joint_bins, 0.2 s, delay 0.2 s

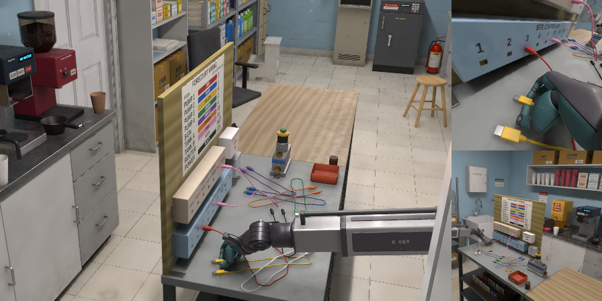R joints -4 80 114 -36 -50 99, 771 -17 -5, 43 19 -88, 36 -93 -2, 1, tips 18 33 102, 19 61 103, 6 36 85, -9 31 77, -18 32 69. Torso joints 628. Base. Camera 385 1385 1028, 24 -89 -40, -96 -27 2

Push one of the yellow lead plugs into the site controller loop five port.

128 128 128 128 128 128 0 128 129 127 128 128 128 128 128 126 128 128 127 128 128 126 128 128 128 128
